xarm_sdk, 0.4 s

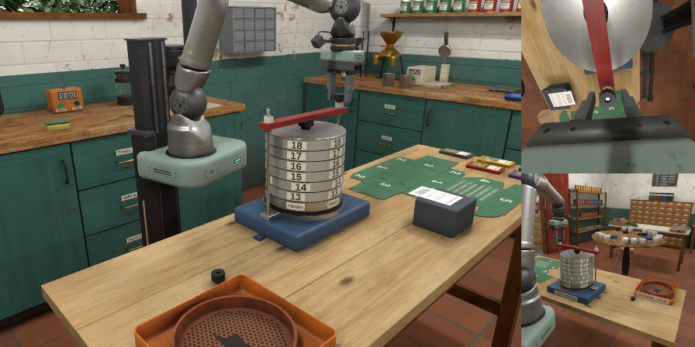R 513 74 319, 0 0 -100, -95 30 0, 46. Base. Camera 961 -1010 512, -51 79 -34, 84 54 0
arm.set_servo_cartesian([513.4, 73.8, 318.6, -179.9, -0.2, -107.5])
arm.set_gripper_position(357)
base.move(0.0, 0.0, 0.0)

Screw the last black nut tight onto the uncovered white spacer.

arm.set_servo_cartesian([513.2, 71.3, 346.1, -179.9, -0.2, -107.6])
base.move(0.0, -0.2, 0.0)
